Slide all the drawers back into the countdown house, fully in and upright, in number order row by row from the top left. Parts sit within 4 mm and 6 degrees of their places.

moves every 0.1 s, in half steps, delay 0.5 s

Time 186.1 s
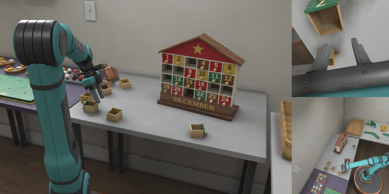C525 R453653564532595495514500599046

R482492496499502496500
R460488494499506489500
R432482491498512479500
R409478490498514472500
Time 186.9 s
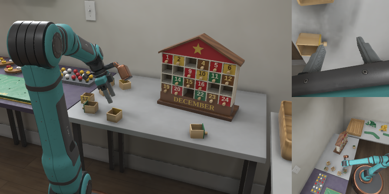C525 R459652564536593498506500600067

R457510497497508489500
hold
hold
hold
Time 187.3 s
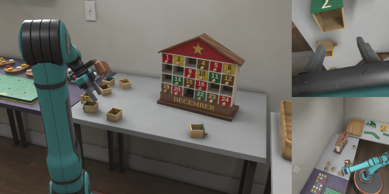C525 R442649563553585492515499599067

hold
R500514500
R502528501500498500500
R506540500
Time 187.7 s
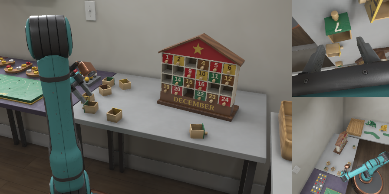C525 R432651563561578487521499598067

R509542499
R514538496
R514530496
R514520496
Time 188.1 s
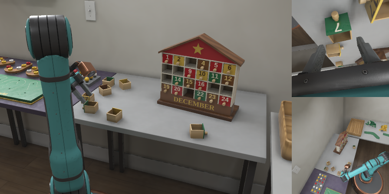C525 R432652563560579487521499598067

R509510497
R505504497
hold
hold
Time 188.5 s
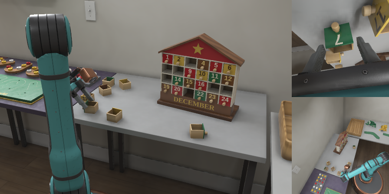C525 R433660563561579488520500598067

R501498498500500500479
hold
hold
hold
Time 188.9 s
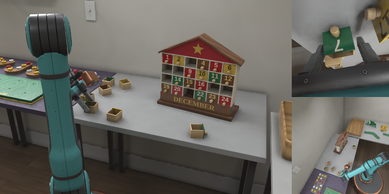C525 R435663563561579488520500598067

hold
hold
R503476497
R511456499500498500500
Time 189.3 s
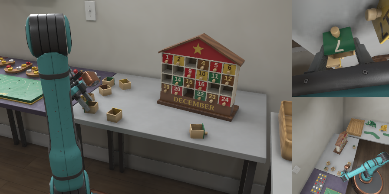C525 R435663563561579488520500598051

R539448504500492500500
R573460509500484500500
R611476514500476500500
R637486519500470500500
R651494519501468498500
R653498520503468499500
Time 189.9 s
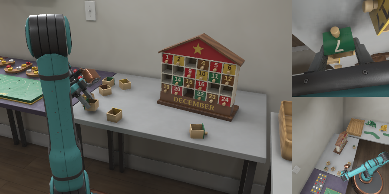C525 R436658563561579488519500598051

R649500520503468497500
R641504520503470497500
R613518515501476496500
R579534510501484498500
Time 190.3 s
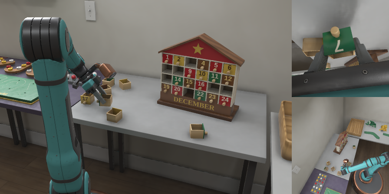C525 R460654566561580498502501600051

R541540505501490498500
R516536501501496498515
R503520499
hold
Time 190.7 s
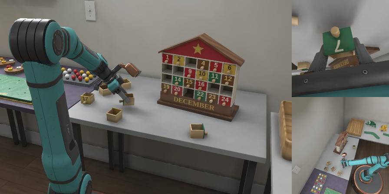C525 R483655570560579509485500599051

hold
hold
hold
R492478498
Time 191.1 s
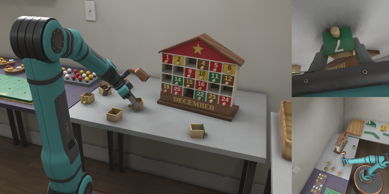C525 R490662571560579512480500598067

R485456495
R475432492
R471426493503500499500
R465450491
R461484490501500496464
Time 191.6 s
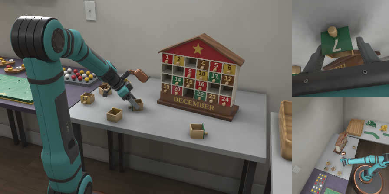C525 R490662571561579512480500598066

R465508491
R468514494499500496500
R473504493501500496500
R473492493502500494500
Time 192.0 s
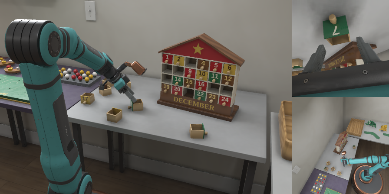C525 R485650570561578513480500598066

R481488494
hold
hold
hold
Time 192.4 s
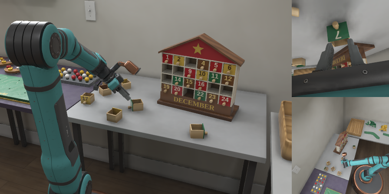C525 R480652569563577513480500598030

R505516497500498500500
R510536495500496500500
R516552495
R516554495500496500500
R515548499500498500500
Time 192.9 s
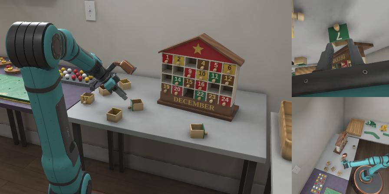C525 R477651568564575513480500598030

R511540499
R508526501
R504516499
R503506499
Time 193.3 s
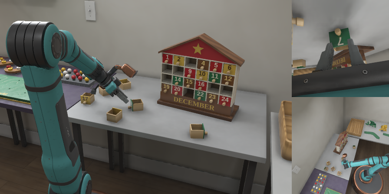C525 R478656568564575514478500598030

hold
hold
R500498500500500500479
hold
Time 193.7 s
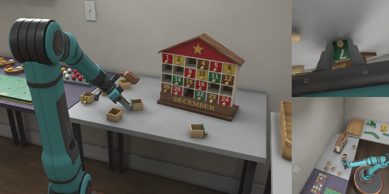C525 R481664568564575515477500597030

hold
R499498497
hold
R499498497500500500497
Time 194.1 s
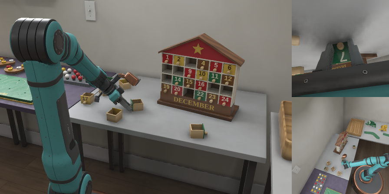C525 R481665568564575515478500597030

R501498498500500500497
R501498498500500500505
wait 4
R497476497
R497454495500496500500
R513426492499484502500
R535414488499470504500
R555410486501458504500
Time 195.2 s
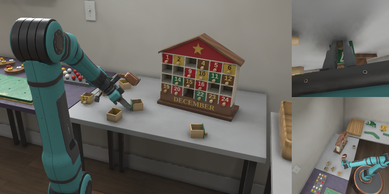C525 R481665568564575515478500597012

R566416483501452504500
R568424484501450503500
R568430486500452500500
R563436487501456496500
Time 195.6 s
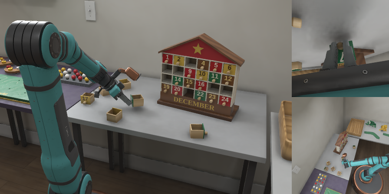C525 R483655567561577519469501595012

R562438490501458496500
R558440489503462497500
R557440491503462497500
R554444490503464497500
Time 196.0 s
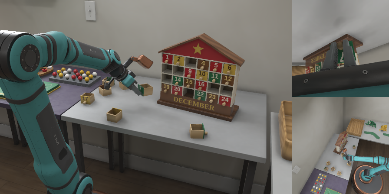C525 R495641564550578536442500581012

R551448491503466497500
R542458493503472497500
R531468495503480497500
R516482497
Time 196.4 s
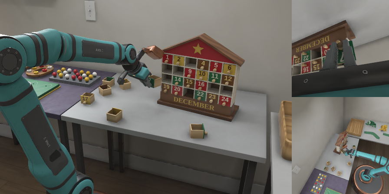C525 R505632563542577547425500566012

hold
R499498497500498500500
hold
hold
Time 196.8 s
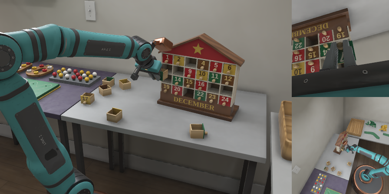C525 R515623561532576557413500549012

hold
hold
hold
hold
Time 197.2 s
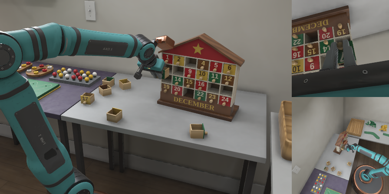C525 R515622561531575558412500547012

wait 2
R506496514
R514496530
R522498543
R524498543503500499500
R524498543510500495500
R522500543518500491500
R520502542525500487500
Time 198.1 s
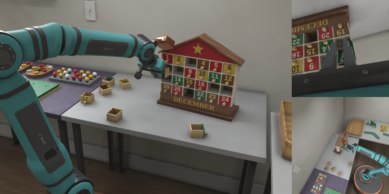C525 R516622563531576558412500547012

R519500538528500486500
R516498530525500487500
R514496523520500490500
R509498518515500492500
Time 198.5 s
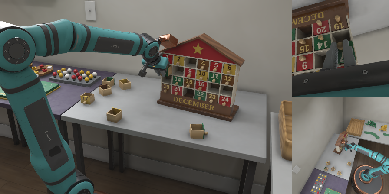C525 R521622572533572561412500547012

R506496513511500493500
R504498508
R501498503503500499517
hold
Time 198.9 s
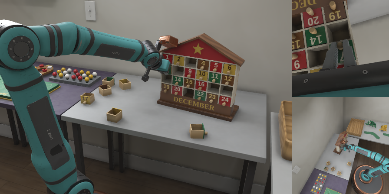C525 R524622578537560570412500547013

hold
hold
hold
hold
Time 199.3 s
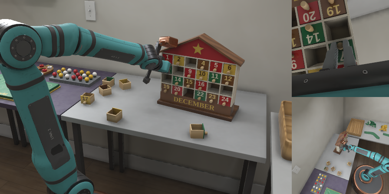C525 R525622580539555574412500547016

R487494481
R474494464
R442498452497500501500
R415506456495498503500
R387520472491494503500
R370530488490492505500
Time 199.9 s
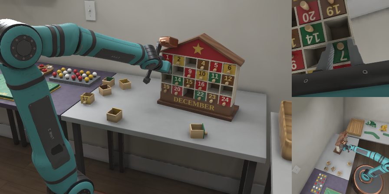C525 R525622580539555574412500547030

R362538498487490506500
R359538501487488506500
R359538501488486505500
R359540501490486505500
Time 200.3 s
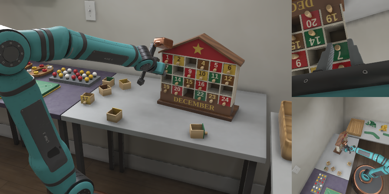C525 R514623573538556573411500546030

R359540501490488505500
R360542504489488507500
R362540504490490505500
R364540505490490505500
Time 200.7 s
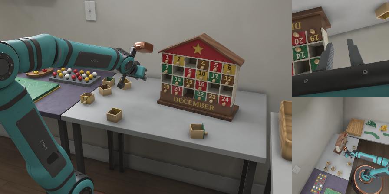C525 R493629572533562571409500542030

R366540505490492505500
R368540506490492505500
R372538505491494503500
R375538504492496504500
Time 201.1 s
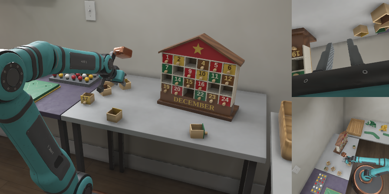C525 R468636573526567569406501535030

R394532504494498504500
R419524504494498504500
R451514501
R477506501
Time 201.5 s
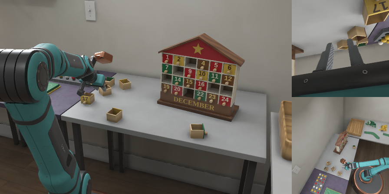C525 R444644574522572566405501531030

hold
R498498499500500500500
hold
hold
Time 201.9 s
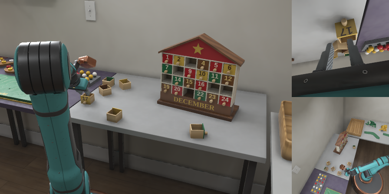C525 R425650574520575563404500529030

R501518504
R503536509500498500500
R504552514
R503554516500498500500
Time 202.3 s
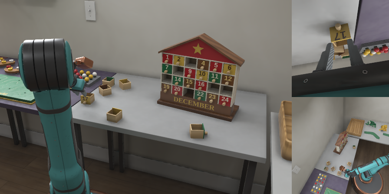C525 R422651575519576563404500529030

R502548513
R503540511
R502526507
R501516503
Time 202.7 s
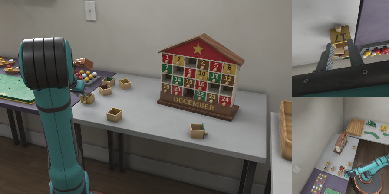C525 R422655576519576563404500528030

hold
R500502500
hold
R500498500500500500480
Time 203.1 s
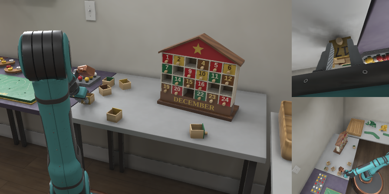C525 R423663578518576563404500528030

hold
hold
R499498497
hold
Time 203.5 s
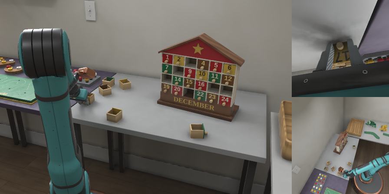C525 R423665579518576563404500528030

R499498497500500500497
R501498498500500500497
R501498498500500500505
hold
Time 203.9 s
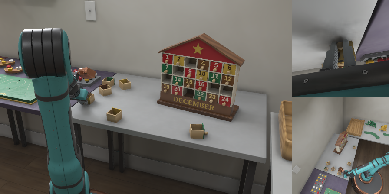C525 R423665579518576563404500528013

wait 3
R502478494
R510458488
R541442477500502500500
R575442467500504500500
R606450463500506500500
R620460459498508499500
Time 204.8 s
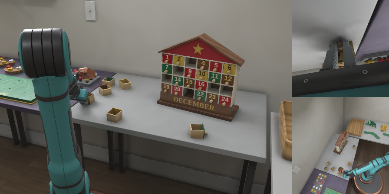C525 R423665579518576563404500528012

R624470460498510499500
R622476461498510499500
R622478461501510498500
R622478461499510497500
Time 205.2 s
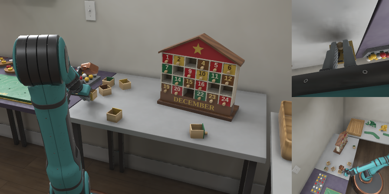C525 R429657576518576562404500529012

R620478461499512497500
R620478461499512497500
R622480461501510498500
R623480462501510498500
